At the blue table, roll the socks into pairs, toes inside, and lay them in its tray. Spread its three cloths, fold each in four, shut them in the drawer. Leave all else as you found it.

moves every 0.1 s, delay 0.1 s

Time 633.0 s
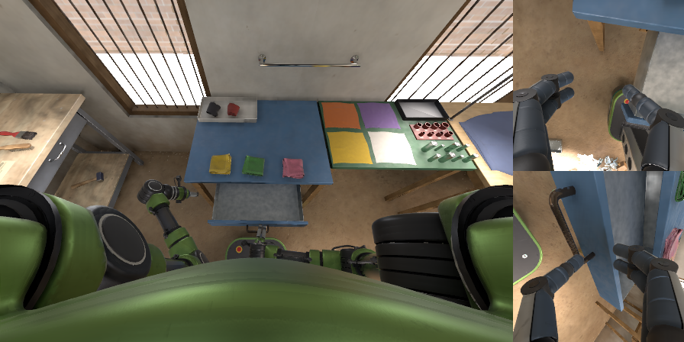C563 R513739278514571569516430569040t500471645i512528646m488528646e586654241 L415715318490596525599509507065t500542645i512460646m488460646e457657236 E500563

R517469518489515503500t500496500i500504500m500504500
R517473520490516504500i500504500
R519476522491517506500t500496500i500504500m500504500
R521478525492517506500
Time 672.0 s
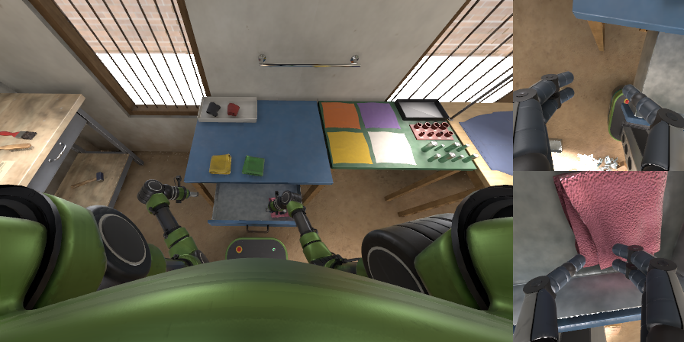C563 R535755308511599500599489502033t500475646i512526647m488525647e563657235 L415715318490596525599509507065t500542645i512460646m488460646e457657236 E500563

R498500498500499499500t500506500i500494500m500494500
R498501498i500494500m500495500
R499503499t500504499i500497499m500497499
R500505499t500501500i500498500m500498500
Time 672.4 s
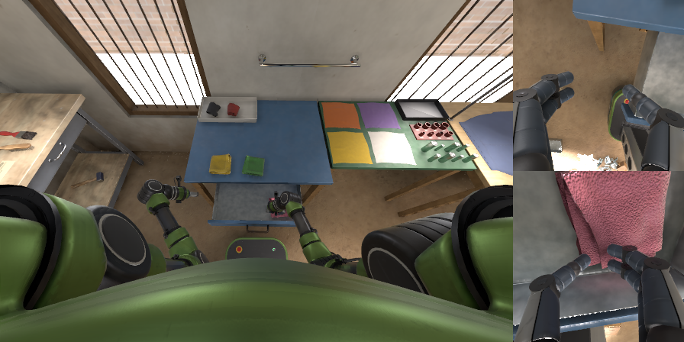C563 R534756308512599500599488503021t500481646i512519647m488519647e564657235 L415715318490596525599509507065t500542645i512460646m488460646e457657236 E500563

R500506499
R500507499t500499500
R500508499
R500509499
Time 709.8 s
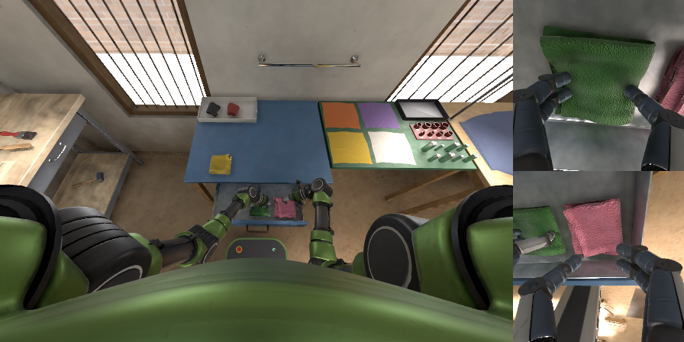C563 R547728322491600500600509498046t500468646i512531646m488531646e550653240 L503756325498600500600502498072t500545645i512456646m488456646e450652265 E500563

Lt500492500i500507500m500508501
Lt500490500i500509500m500509501
Lt500493500
Li500505500m500505500
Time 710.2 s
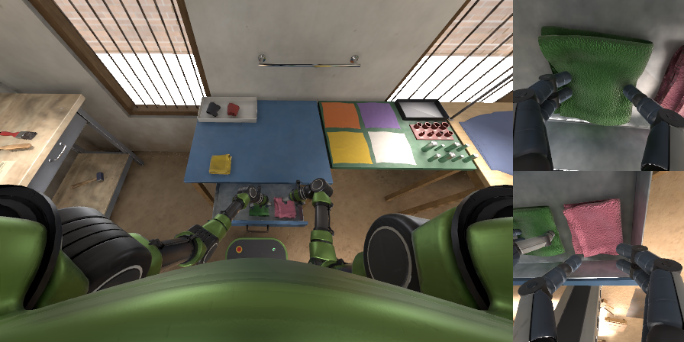C563 R547728322491600500600509498046t500468646i512531646m488531646e550653240 L503756325498600500600502498065t500541645i512458646m488458647e450652265 E500563

Lt500501500i500501500m500501500
Lt500506500i500496500m500496500
Lt500509500i500493500m500493500
Lt500509500m500493500
Lt500507500i500493500m500493500
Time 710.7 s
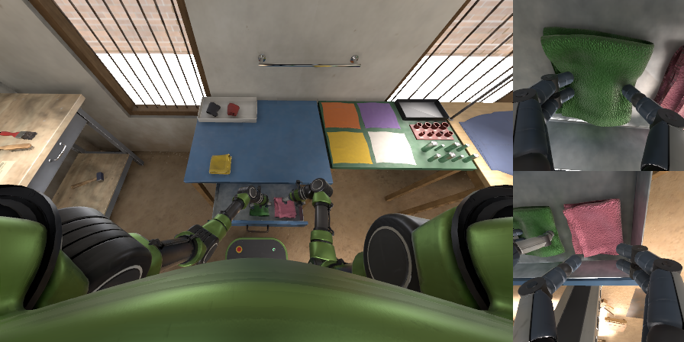C563 R547728322491600500600509498046t500468646i512531646m488531646e550653240 L503756325498600500600502498066t500542645i512459646m488459646e450652265 E500563

Lt500505500m500494500
Li500495501
Lt500505500i500494501m500494500
L498501499i500494501m500494501
L498499499t500507500i500492500m500492500
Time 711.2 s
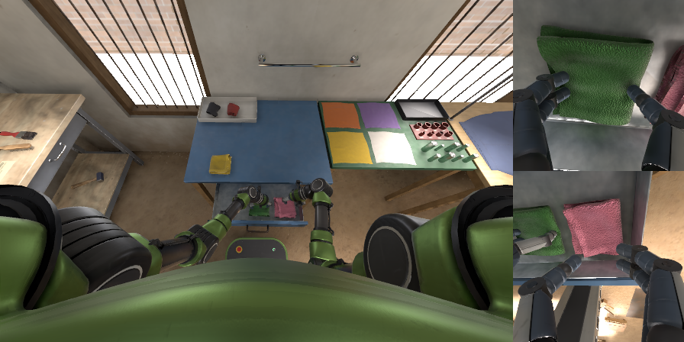C563 R547728322491600500600509498046t500468646i512531646m488531646e550653240 L503756325498600500600502498077t500548645i512454646m488454646e450652265 E500563

L498497498500500499500t500507500i500492500m500492500
L499495498t500508500i500491500m500491500
L499491499t500503500i500493500m500494500
L499488499i500494499m500495499
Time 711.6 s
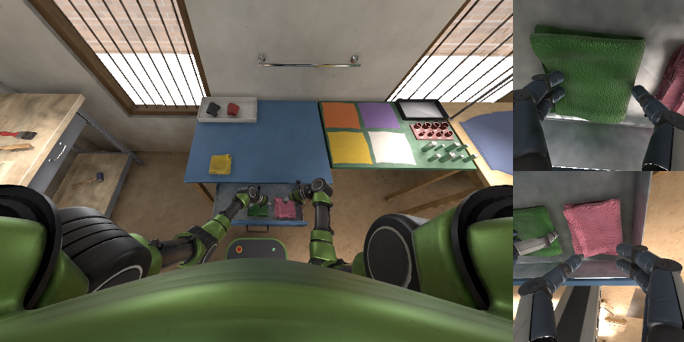C563 R547728322491600500600509498046t500468646i512531646m488531646e550653240 L503755325498600500600502498092t500555645i512446647m488446647e449652263 E500563

L499485499t500499500i500497499m500499499
L500484499t500501500i500500499m500501500
L500483499i500502500
L500485500
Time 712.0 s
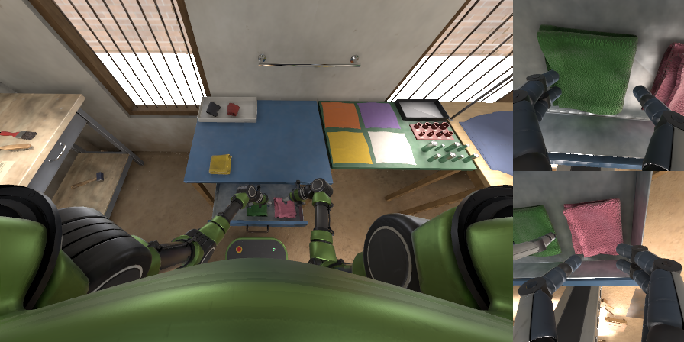C563 R547728322491600500600509498046t500468646i512531646m488531646e550653239 L503751325499600500600501498097t500556645i512441646m488442646e448653261 E500563

L500490499
hold
Li500501500
hold
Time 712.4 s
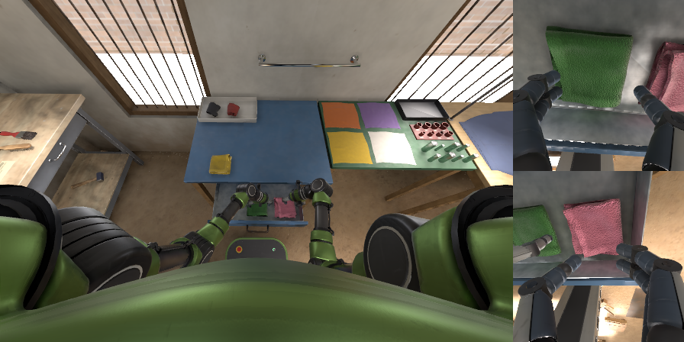C563 R547728322491600500600509498046t500468646i512531646m488531646e550653239 L503747325499600500600501498097t500557645i512443646m488443646e446653259 E500563

hold
L497489500m500501500
L494479500t500499500i500502500
L491470501500500501500m500502500
L489467501
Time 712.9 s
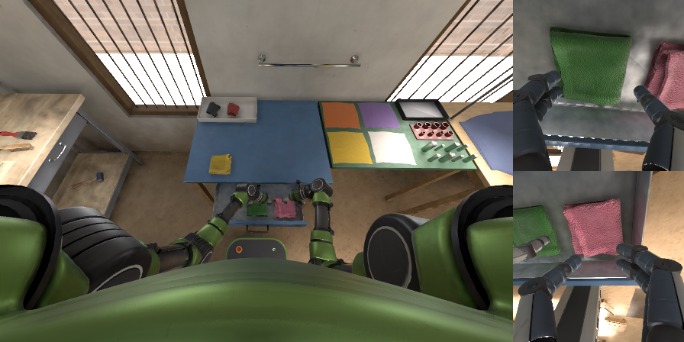C563 R547728322491600500600509498046t500468646i512531646m488531646e550653239 L502744325499600500600501498096t500557645i512444646m488444646e446653257 E500563

L487466501t500498500m500502500
L485466501500500501500t500499500i500502500
L484468502t500495501i500505501m500504501
L482470503500500502500t500498500i500503500m500502500
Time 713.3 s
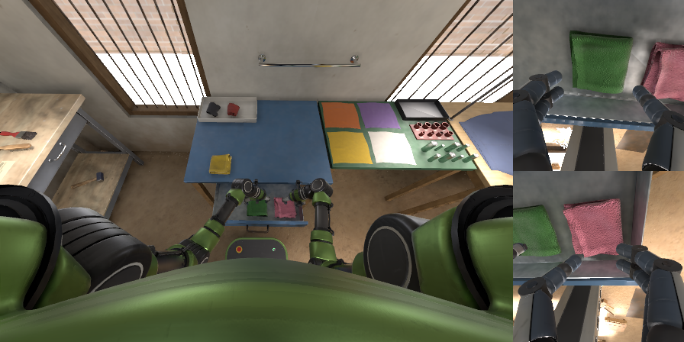C563 R547728322491600500600509498046t500468646i512531646m488531646e550653240 L498732326498600500600502498093t500555645i512445646m488446646e443653253 E500563

L479473505t500496500i500503500m500503500
L477476508t500499500i500501500
L474478514500500500500
L471479519t500499500i500501500
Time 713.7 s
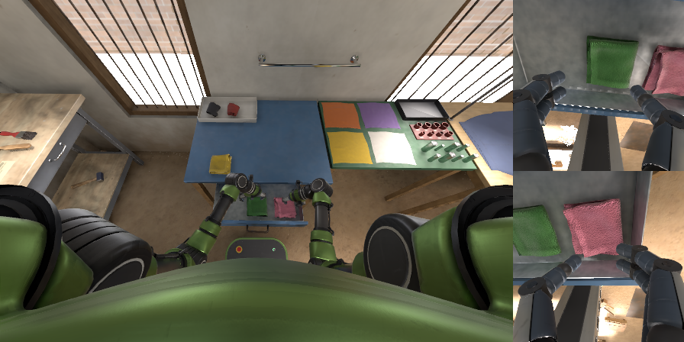C563 R547728322491600500600509498046t500468646i512531646m488531646e550653240 L491723328496600500600504498086t500552646i512449646m488449646e441653250 E500563

L468480526500499499500t500496500i500504500m500503500
L466482531t500498500i500502500
L464484535t500497500i500503500m500503500
L464486536t500499500i500501500m500501500
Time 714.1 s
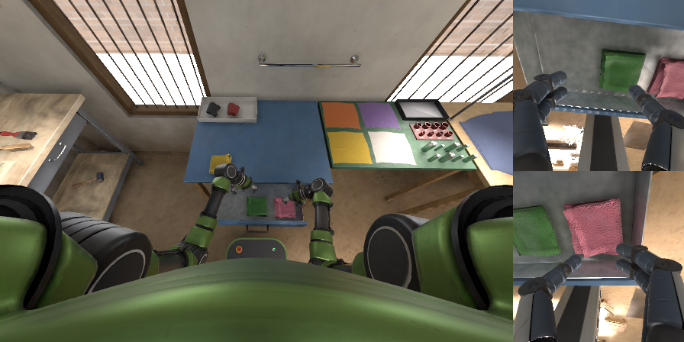C563 R547728322491600500600509498046t500468646i512531646m488531646e550653240 L481716337498600500600502498082t500550646i512451646m488451646e443653254 E500563

L465490536500499500500t500496500i500504500m500503500
L466493536t500499500i500501500m500501500
L467496534
L469498533
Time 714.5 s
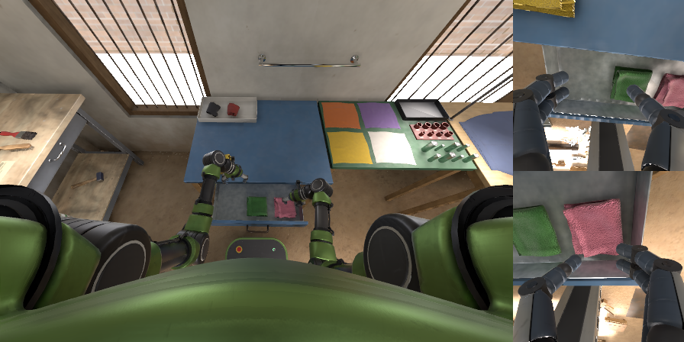C563 R547728321491600500600509498046t500468646i512531646m488531646e550653239 L469712349498600500600502499077t500547646i512454646m488453646e443653264 E500563

L471499532
L472500532500501500500m500501500
L473501532
L474502531
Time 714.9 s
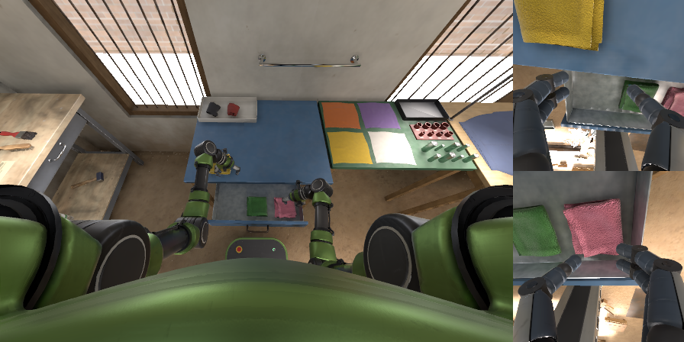C563 R547728321491600500600509498046t500468646i512531646m488531646e550653239 L458712361498600499600502499077t500548646i512453646m488453646e442650275 E500563

L476503531
L477503529i500501500m500501500
L479504528501501500500t500499500
L480505526
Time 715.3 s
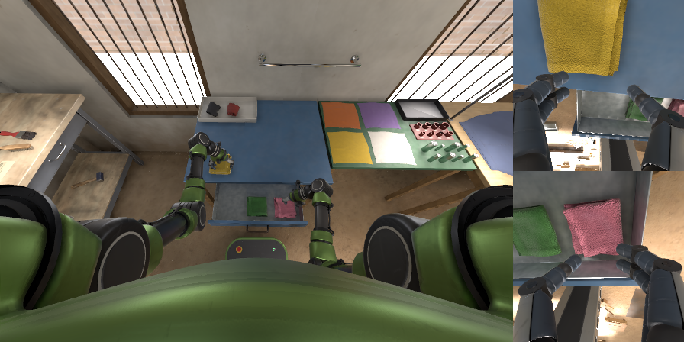C563 R547728321491600500600509498046t500468646i512531646m488531646e550653239 L450713372499600499600501498077t500548646i512453646m488454646e439646287 E500563

L482506524
L484506522
L490504514
L495501506
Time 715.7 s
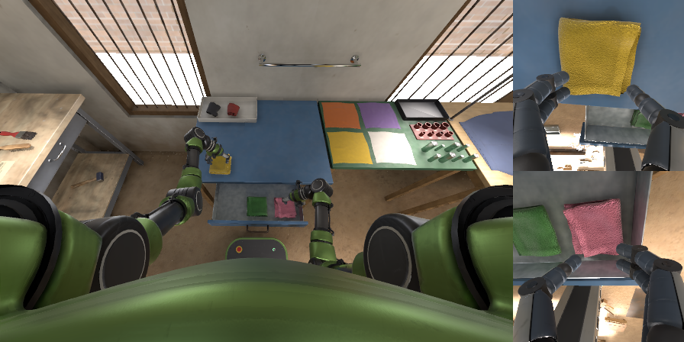C563 R547728321491600500600509498046t500468646i512531646m488531646e550653239 L443715381499600500600501498076t500547646i512454646m488454646e437641298 E500563

hold
L500499499
hold
Lt500499500i500501500m500501500
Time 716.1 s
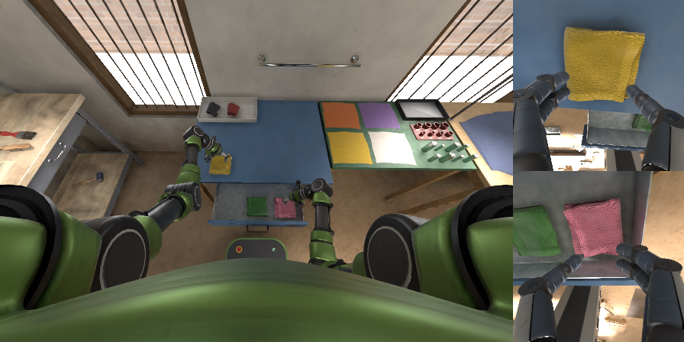C563 R547728321491600500600509498046t500468646i512531646m488531646e550653239 L442716383499600500600501498076t500547646i512454646m488454646e436639300 E500563

L500503501
L500507501
L500511502
L500513501
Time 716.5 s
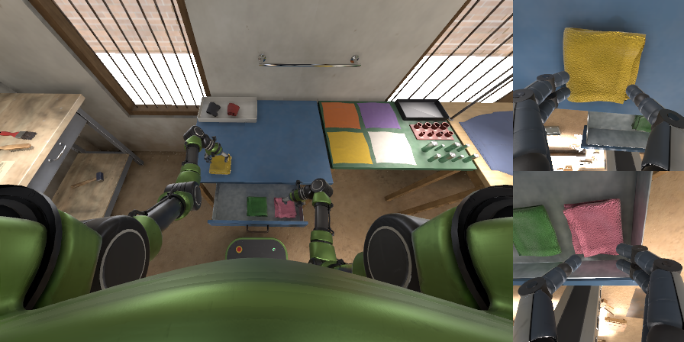C563 R547728321491600500600509498046t500468646i512531646m488531646e550653239 L442717384499600500600501498075t500546646i512455646m488455646e436639301 E500563

L500514501
L500515500
L500514500
L500514499
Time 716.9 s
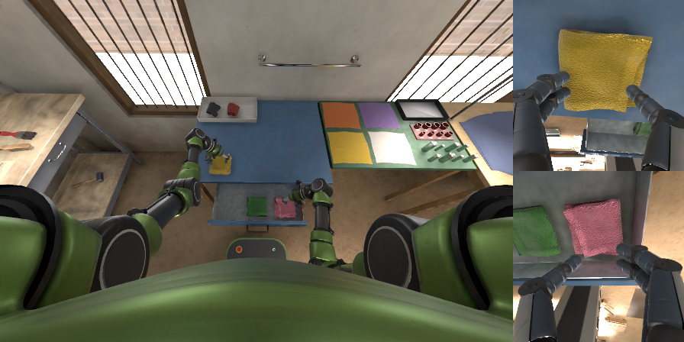C563 R547728321491600500600509498046t500468646i512531646m488531646e550653239 L442722384499600500600501498075t500546646i512455646m488455646e435637304 E500563

L500513499
L500511499
hold
hold
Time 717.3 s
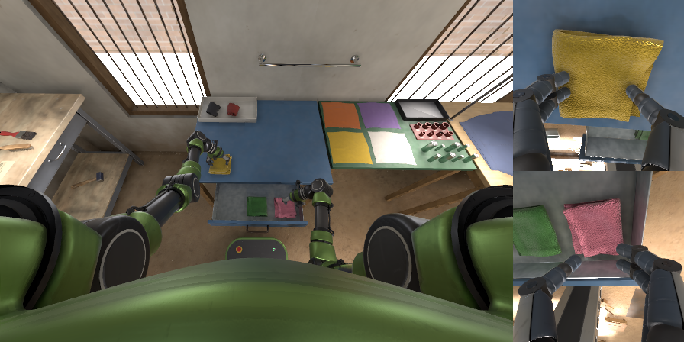C563 R547728321491600500600509498046t500468646i512531646m488531646e550653239 L442727384499600500600501498074t500546646i512455646m488455646e435635307 E500563

hold
Lt500497500i500503500m500503500
L500502499
Lt500493499i500506500m500506500
Lt500491499i500507500m500507500
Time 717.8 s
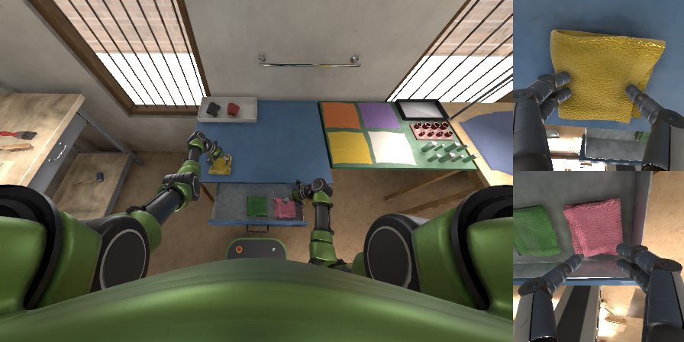C563 R547728321491600500600509498046t500468646i512531646m488531646e550653239 L442728385499600500600501498072t500545645i512456646m488456646e435634308 E500563

Lt500491499i500507500m500507500
Lt500492500i500508500m500507500
Lt500493500m500507500
Lt500493500i500507500m500507500
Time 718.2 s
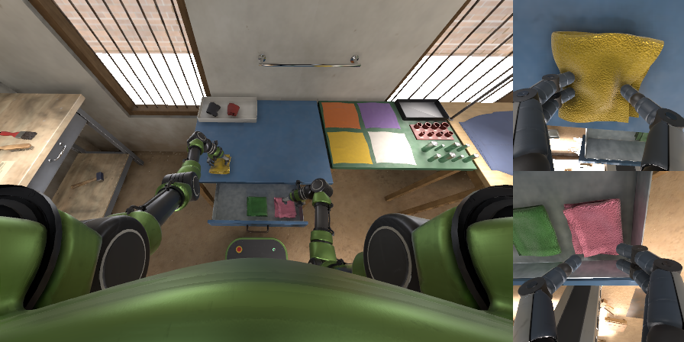C563 R547728321491600500600509498046t500468646i512531646m488531646e550653239 L442728385499600500600501498059t500537645i512462646m488462646e435634308 E500563

Lt500495500
Lt500495500i500506500m500506500
Lm500504500
L501502498500500501500t500494499i500506499m500506499
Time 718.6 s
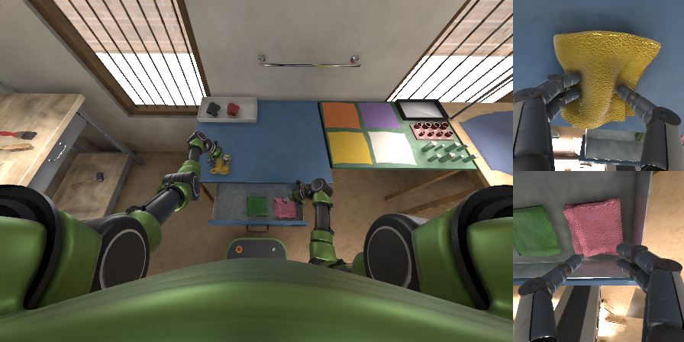C563 R547728321491600500600509498046t500468646i512531646m488531646e550653239 L442728385499600500600501498048t500532645i512467646m488467646e435634308 E500563

Lt500496500
Lt500494499i500505499m500506499
L500501498t500494500i500505500m500505500
Lt500494499
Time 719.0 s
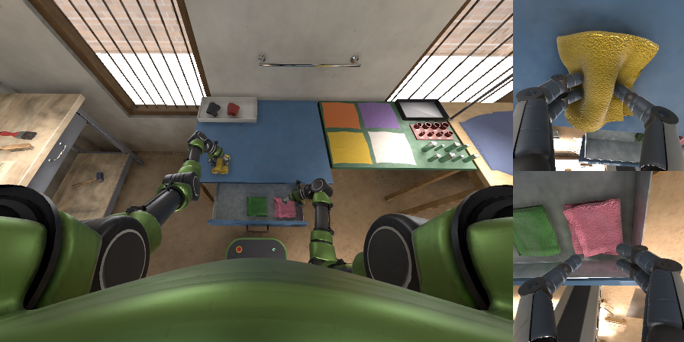C563 R547728321491600500600509498046t500468646i512531646m488531646e550653239 L442728385498600500600502498040t500529644i512472645m488472645e435634308 E500563

Lt500495499i500505500m500504500
Lt500495500i500505500m500505500
Lt500496500
Lt500495500i500504500m500504500
Lt500495499i500505499m500504499
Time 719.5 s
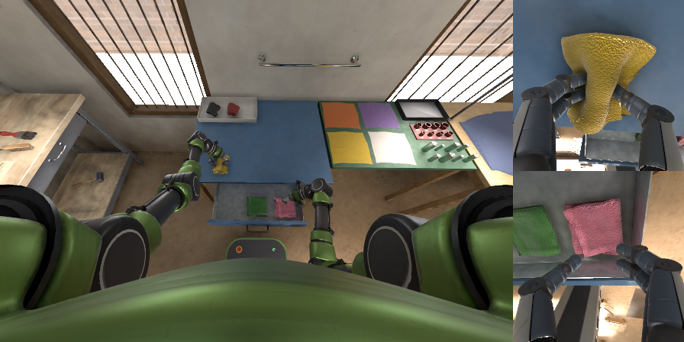C563 R547728321491600500600509498046t500468646i512531646m488531646e550653239 L442728385498600500600502498029t500523644i512477646m488477646e435634308 E500563

Lt500495499m500505499
Lt500495499i500505499
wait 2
L500500497
L500498497t500496499i500504499
L500496498m500504499
